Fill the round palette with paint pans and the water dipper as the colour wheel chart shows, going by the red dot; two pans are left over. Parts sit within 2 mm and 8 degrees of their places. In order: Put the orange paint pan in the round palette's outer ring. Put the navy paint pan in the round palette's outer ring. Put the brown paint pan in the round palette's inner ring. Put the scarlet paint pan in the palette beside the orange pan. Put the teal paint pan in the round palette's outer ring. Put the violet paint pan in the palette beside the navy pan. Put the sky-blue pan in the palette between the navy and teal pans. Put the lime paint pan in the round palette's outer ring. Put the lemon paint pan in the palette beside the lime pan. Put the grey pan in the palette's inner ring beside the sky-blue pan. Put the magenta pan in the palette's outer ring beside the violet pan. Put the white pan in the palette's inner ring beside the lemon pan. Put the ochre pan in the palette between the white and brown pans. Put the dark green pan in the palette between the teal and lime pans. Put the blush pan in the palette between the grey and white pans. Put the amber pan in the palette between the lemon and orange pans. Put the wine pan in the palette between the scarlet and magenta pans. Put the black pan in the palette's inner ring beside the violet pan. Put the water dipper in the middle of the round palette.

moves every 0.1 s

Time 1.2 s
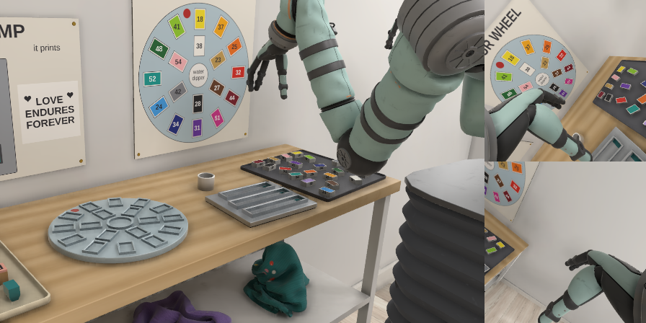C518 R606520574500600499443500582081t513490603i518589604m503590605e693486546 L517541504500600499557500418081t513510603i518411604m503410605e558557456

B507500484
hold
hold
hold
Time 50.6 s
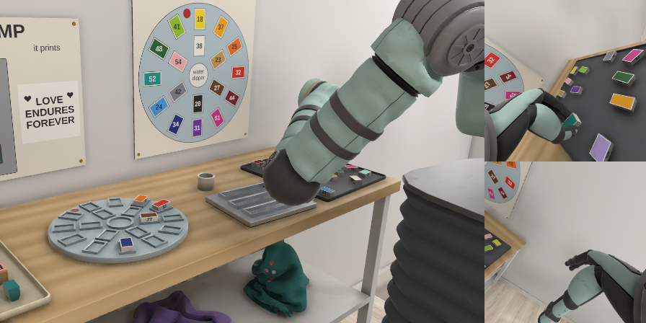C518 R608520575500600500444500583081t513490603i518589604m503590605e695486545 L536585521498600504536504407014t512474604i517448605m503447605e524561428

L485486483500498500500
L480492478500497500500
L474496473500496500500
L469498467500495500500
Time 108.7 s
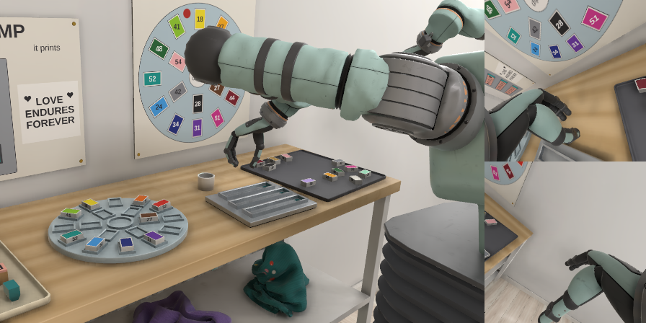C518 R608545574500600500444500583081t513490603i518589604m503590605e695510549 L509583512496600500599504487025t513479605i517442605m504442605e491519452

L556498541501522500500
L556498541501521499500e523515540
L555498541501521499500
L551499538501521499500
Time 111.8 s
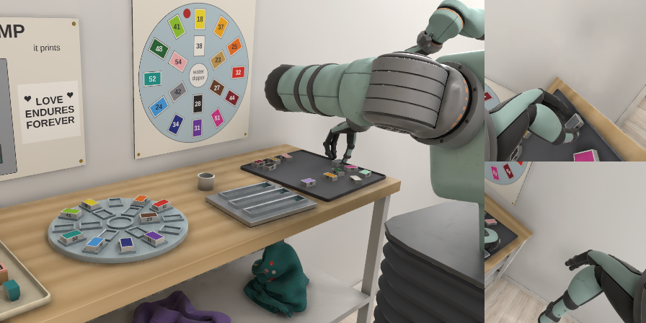C518 R608545575500600500444500583081t513490603i518589604m503590605e695510549 L567591553497600504561505421025t513479605i517442605m504442605e525536486

L500505498t500494500i500505500m500504501
L500501498i500505500m500505500
L500499499t500495500i500506500m500506500
Lt500499500i500501500m500501500
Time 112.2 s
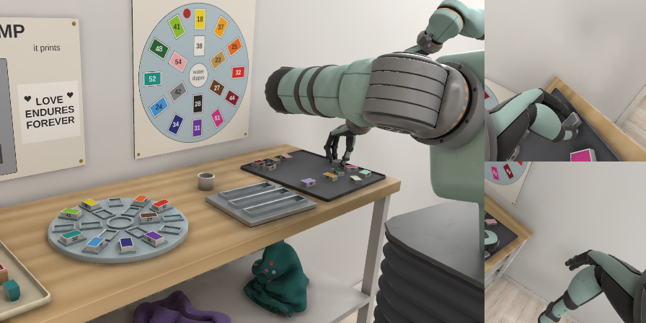C518 R608545575500600500444500583081t513490603i518589604m503590605e695510549 L567592553497600504561505421016t513476605i517447606m503447606e525537486

Lt500493498i500504499m500502499
Lt501486495i500508497m500503498
L500498498t502482494i500511496m500506497
L500495498t502484494
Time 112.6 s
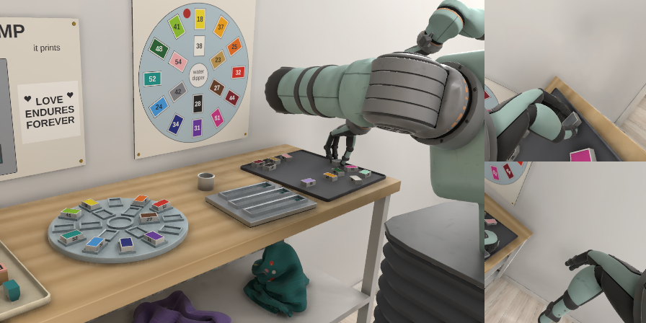C518 R608545575500600500444500583081t513490603i518589604m503590605e695510549 L567592553497600504561505421014t513474604i518447605m503447605e525537486

L500491499t501484494i499511496
L500485498
L499481497
L495480494
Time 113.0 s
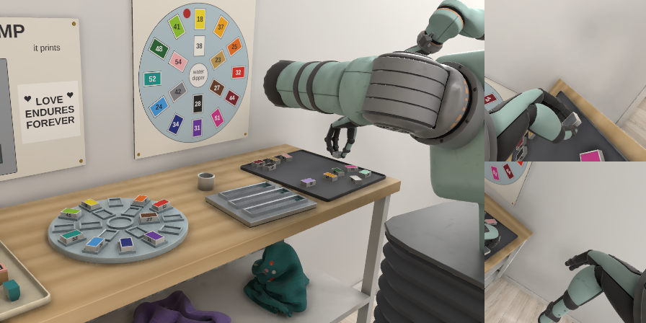C518 R608545575500600500444500583081t513490603i518589604m503590605e695510549 L567586553497600504561505421014t513474604i517448605m503447605e524534486

L492481490500498499500
L488486485500497499500
L484492481499497500500
L479496477499496501500
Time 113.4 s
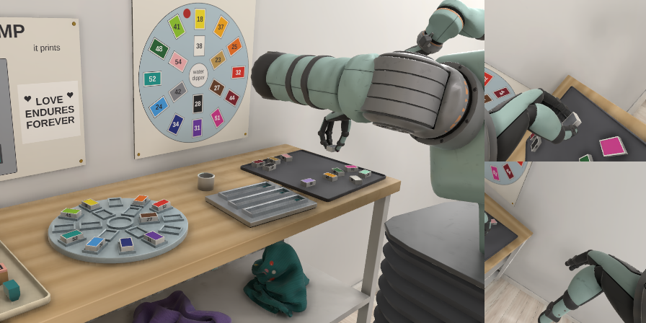C518 R608545575500600500444500583081t513490603i518589604m503590605e695510549 L561581546498600504564504424014t512474604i517448605m503447605e518530483

L475498472500495500500
L471499467500495500500
L467499462499494500500
L463498457499492500500
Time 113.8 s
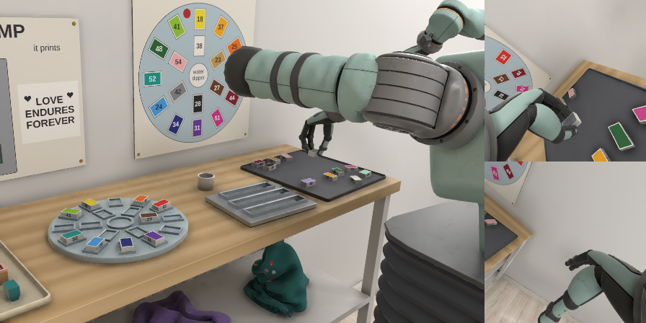C518 R608545575500600500444500583081t513490603i518589604m503590605e695510549 L546581532497600504571505429014t512474604i517448605m503447605e505527473

L459499453499492500500
L455500450499492501500
L453499447499491501500
L452499446499490500500
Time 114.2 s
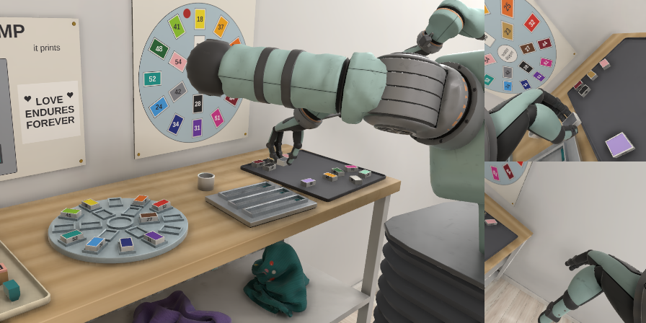C518 R608545575500600500444500583081t513490603i518589604m503590605e695510549 L526581511497600504579505439014t512474604i517448605m503447605e491524451

L452499446499490500500
L452499446499490500500
L452500445499490500500
L452499446499491501500
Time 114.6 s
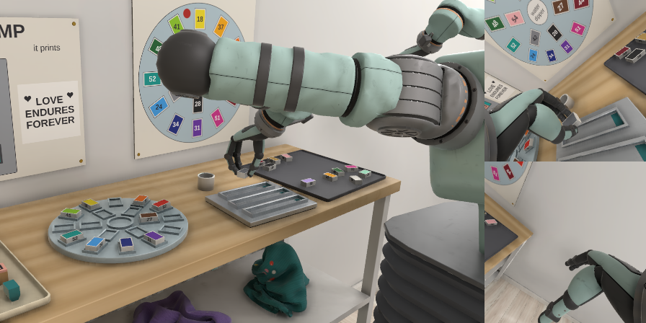C518 R608545574500600500444500583081t513490603i518589604m503590605e695510549 L503581488497600503587504451014t512474604i517448605m503447605e485519419

L452498446499491501500
L453499446499491500500
L453499447500491500500
L454498449500491501500
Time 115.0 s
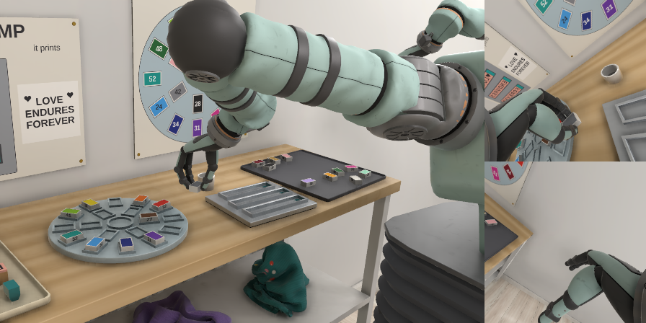C518 R608545574500600500444500583081t513490603i518589604m503590605e695510549 L481581465496600502593504464014t512474604i517448605m503447605e493508390

L457498451499491501500
L460498455500492500500
L464498459500493500500
L469498464500494501500
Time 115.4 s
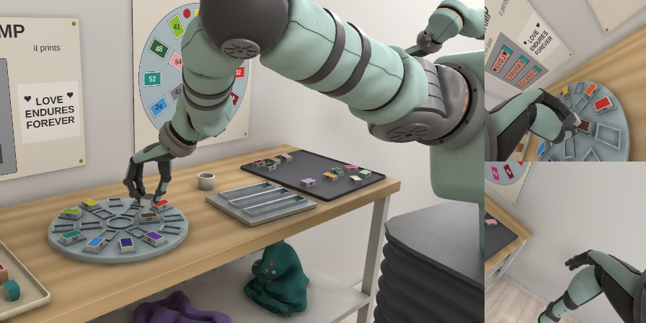C518 R608545574500600500444500583081t513490603i518589604m503590605e695510549 L462581446496600502597504474014t512474604i517448605m503447605e503499378

L473499469500494501500e508497492
L478499474499495500500
L482499478499496500500
L486501482500497501500
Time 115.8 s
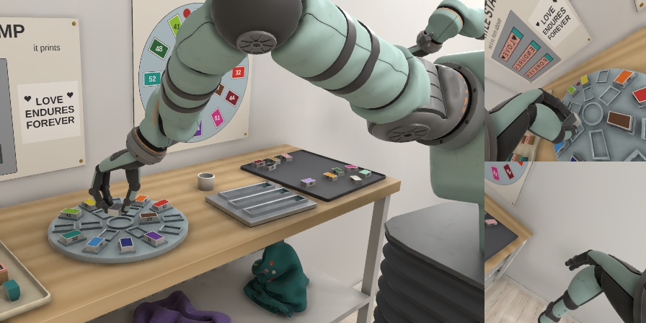C518 R608545574500600500444500583081t513490603i518589604m503590605e695510549 L452582435496600501598504481014t512474604i517448605m503447605e506498375

L490504487500498501500
L494509492
L497513496500499500500
L499511498
